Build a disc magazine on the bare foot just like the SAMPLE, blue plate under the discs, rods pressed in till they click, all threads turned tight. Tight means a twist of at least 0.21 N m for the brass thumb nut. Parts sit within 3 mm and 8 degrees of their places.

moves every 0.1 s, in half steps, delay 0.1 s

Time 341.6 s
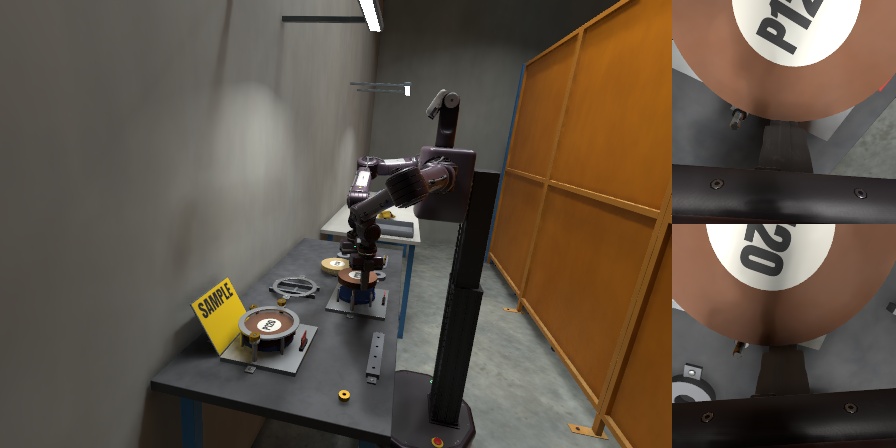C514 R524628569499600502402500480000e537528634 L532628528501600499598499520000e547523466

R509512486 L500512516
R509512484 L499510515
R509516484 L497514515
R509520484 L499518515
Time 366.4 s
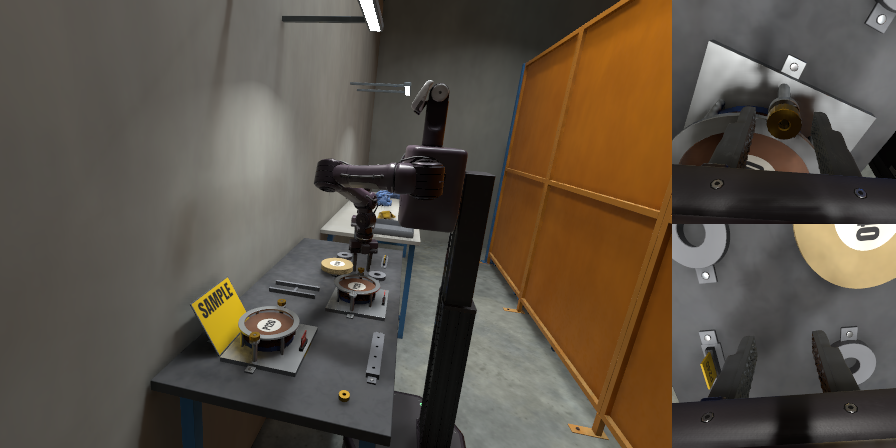C514 R538618637500600500402500521045e595521673 L533627573500600500599500514046e496525518

L500478492
R502498498500498500500 L501462484
R502498498500482500500 L495468450
R501498496500462500500 L490484414500498500500e477480431
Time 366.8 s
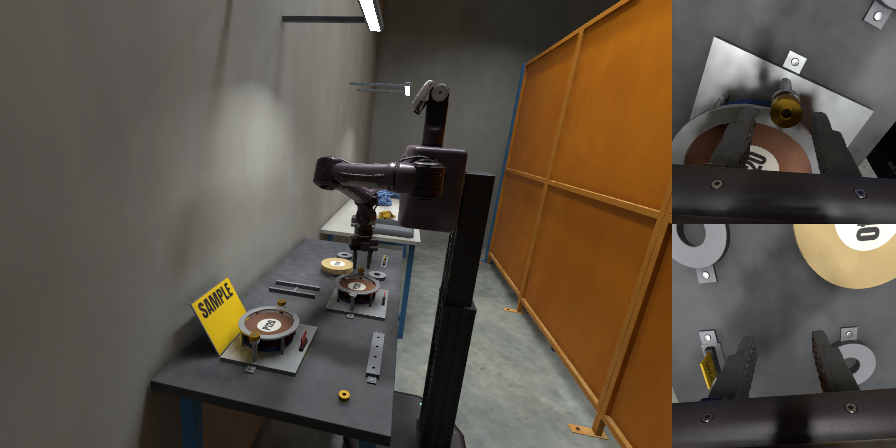C514 R538618637500600500402500520045e595521673 L533623571500600500599500514046e495523516

R501498496500438500500 L488494396500496500500e476480419
R501498496500420500500 L489498392
R503498497500414502500 L487500392500498500500
R504498499500414502500 L487500394498496500500
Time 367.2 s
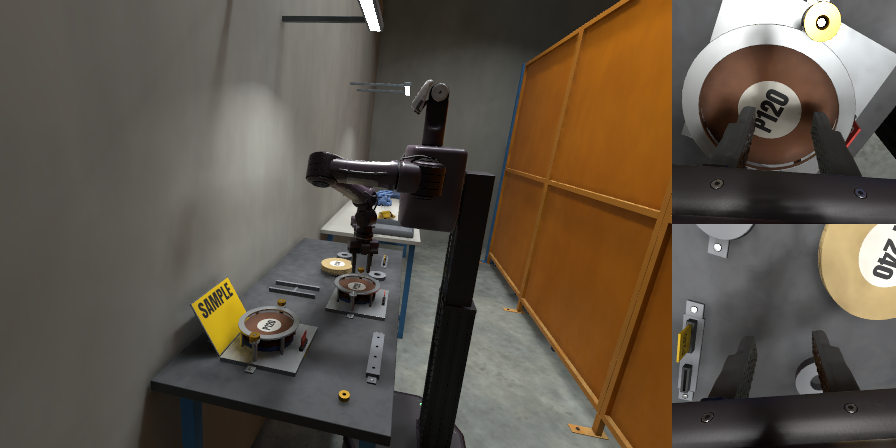C514 R538618637500600499403500476045e595521673 L531621550500600500599500516046e490519498

R502498500500414500500 L487500394498496500500
R502500500500412500500 L487500392500496500500e515482382
R502500498500412500500 L489500392e530494366
R502498498500414500500 L489498394500498500500e554524343
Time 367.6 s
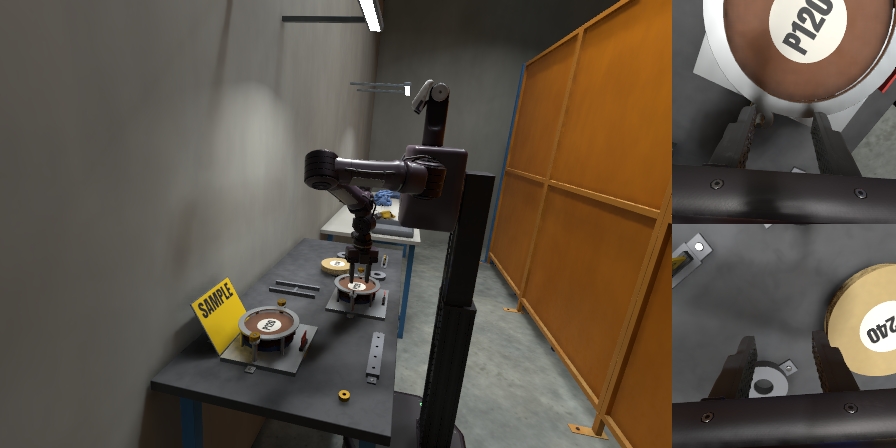C514 R538618637500600499440499420045e596521673 L527621527500600500598500519046e491516473

R502498498500414500500 L489500394498496500500e576528342
R503498495500416502497e492498502 L487500392498496500500e596508358
R501500477500414502500 L487500392498496500500e617496368
R499500457500414500500 L488500396500496500500e644504381
